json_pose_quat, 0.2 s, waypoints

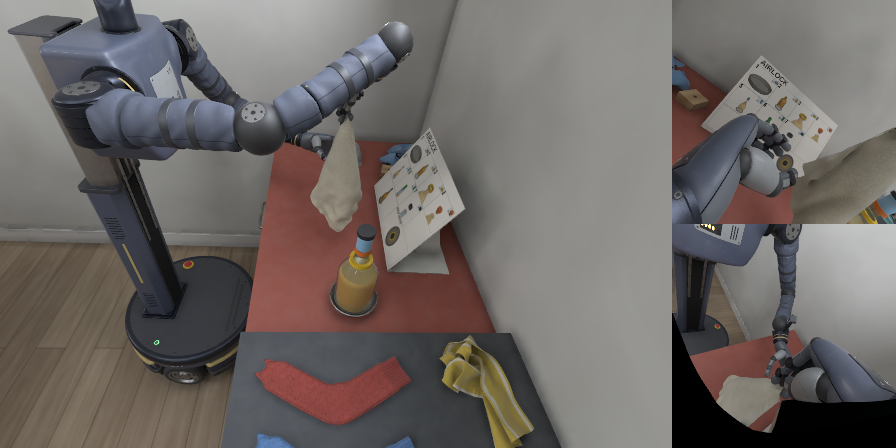R 559 -44 1178, 0 0 -100, -61 79 0, 0, tips 16 55 121, 25 49 125, 5 37 119, -10 43 56, -22 42 51. L 549 71 981, 44 -88 -18, -89 -45 0, 26, tips 15 -27 124, 21 -67 126, 4 -67 126, -12 -68 121, -28 -70 109. Base. Camera 508 -848 1572, 5 72 -69, 100 0 8
{"right": {"position": [0.559, -0.044, 1.178], "rotation": [0.001, -0.322, 0.947, 0.001], "gripper": 0.000, "thumb": [0.016, 0.055, 0.121], "index": [0.025, 0.049, 0.125], "middle": [0.005, 0.037, 0.119], "ring": [-0.010, 0.043, 0.056], "little": [-0.022, 0.042, 0.051]}, "left": {"position": [0.549, 0.071, 0.981], "rotation": [0.336, 0.653, -0.403, 0.546], "gripper": 0.026, "thumb": [0.015, -0.027, 0.124], "index": [0.021, -0.067, 0.126], "middle": [0.004, -0.067, 0.126], "ring": [-0.012, -0.068, 0.121], "little": [-0.028, -0.070, 0.109]}, "base": [0.000, 0.000, 0.000]}

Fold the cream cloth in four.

{"right": {"position": [0.559, -0.045, 1.178], "rotation": [0.001, -0.323, 0.946, 0.001], "thumb": [0.021, 0.086, 0.098], "index": [0.017, 0.028, 0.114], "middle": [0.003, 0.026, 0.111]}, "left": {"position": [0.541, 0.066, 0.981], "rotation": [0.311, 0.670, -0.374, 0.560], "thumb": [0.015, -0.026, 0.124]}}
